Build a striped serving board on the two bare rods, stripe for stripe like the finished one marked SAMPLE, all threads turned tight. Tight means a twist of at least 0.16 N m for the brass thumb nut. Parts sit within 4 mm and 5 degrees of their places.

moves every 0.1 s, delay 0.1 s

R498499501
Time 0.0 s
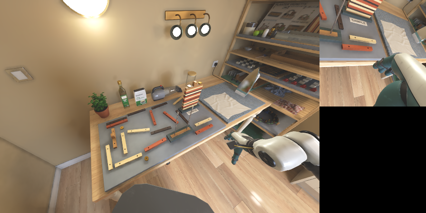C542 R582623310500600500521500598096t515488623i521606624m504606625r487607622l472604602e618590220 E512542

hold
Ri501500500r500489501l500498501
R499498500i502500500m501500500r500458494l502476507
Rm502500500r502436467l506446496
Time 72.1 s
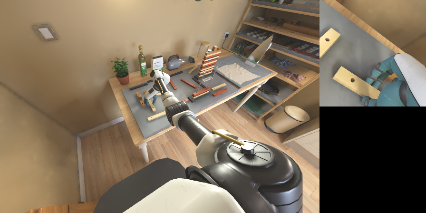C551 R485657385500600500408500460017t515530624i523561625m506561625r490540563l479539557e521599321 E471549

Ri499488496r500500497
R499498499l500500498
Rt502521493r500500497l500500498
hold
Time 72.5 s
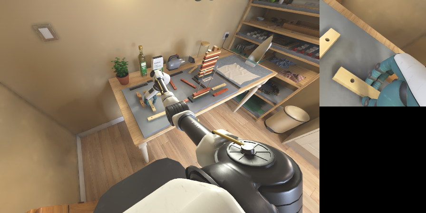C551 R485657385500600500408500460017t515529624i524560625m506560625r490540560l479540554e521598322 E471549

Ri498490497m500491496r500501497l500501498
R500493498
R500483498
R504475501500501500500r500501499l500501499
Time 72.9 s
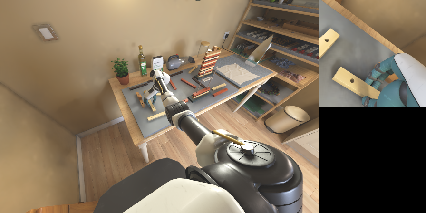C551 R485655385500600500408500460017t515529624i524560625m507561625r490541557l478541552e522599321 E471549

R510471506500503500500
R522468513500506500500
R536462520500510500500r500501499
R547458524500515500500
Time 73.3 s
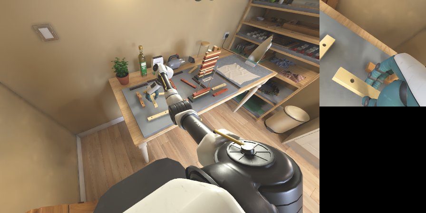C551 R493643390500600500406500467017t515529624i524560626m507561625r490542557l478542551e528597324 E471549

R553455525500519500500
R555454523500522500500
R555453520500525500500
R554452517500528500500
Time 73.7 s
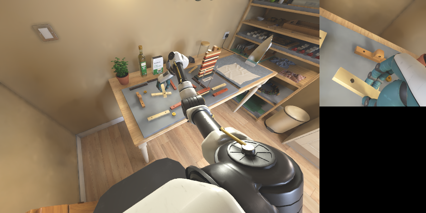C551 R513626400500600500400500494017t515529624i524560625m507561625r490542556l478542551e543592327 E471549

R553451515500530500500
R553449514500533500500
R552449513500534500500
R553450512500535500500
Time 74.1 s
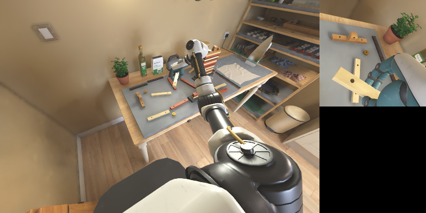C551 R534608406500600500407500536017t515529624i524560625m507561625r490542556l478542551e560588326 E471549

R554450511501536500500
R557454510501535500500
R561459508500532500500
R564466506500527500500
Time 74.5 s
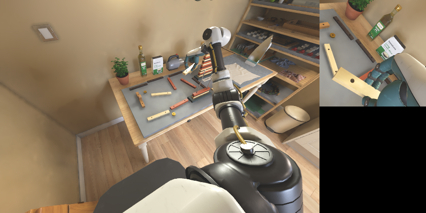C551 R556590411500600500432500574017t515529624i524560626m507561625r490542556l478542551e572580325 E471549

R566475503500522500500
R559484501500515499500
R546491499500509499500
R527495498500504499500
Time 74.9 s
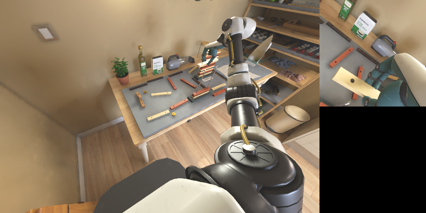C551 R578584412500600500451500587017t515529624i524560626m507561625r490542556l478542551e579573323 E471549

R511497498501502500500
R502498498
hold
hold
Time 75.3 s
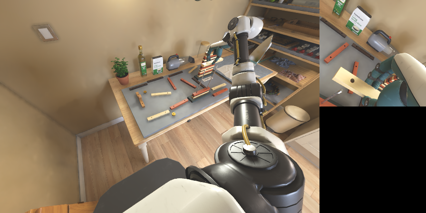C551 R581584412500600500452500588017t515529624i524560626m507561625r490542556l478542551e581572322 E471549

hold
hold
R499498497
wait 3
R502505494
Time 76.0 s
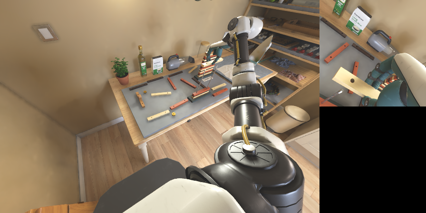C551 R581584412500600500452500588017t515529624i524560626m507561625r490542556l478542551e582572322 E471549

R504512491501501500500
R504514492
R502511495
R499508498
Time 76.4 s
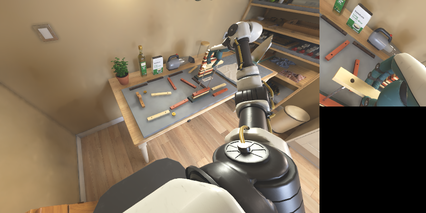C551 R583588410500600501453499588017t515529624i524560626m507561625r490542556l478542551e588573317 E471549

R498507498
R499505498
R500505498
hold
